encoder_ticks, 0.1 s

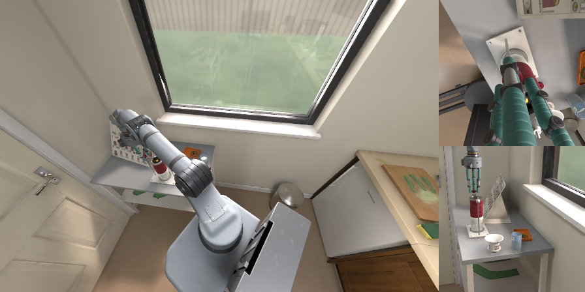R joints 17 -14 69 45 -22 79 -75, 718 -70 250, 0 0 -100, 76 -64 0, 37. Torso joints 937. Base. Camera -13 106 989, 40 -53 -75, -80 -60 0
2242,1886,2829,2557,1796,2943,1194,37,937,0,0,2048

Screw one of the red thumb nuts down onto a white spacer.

2252,1873,2833,2548,1794,2950,863,37,937,0,0,2048
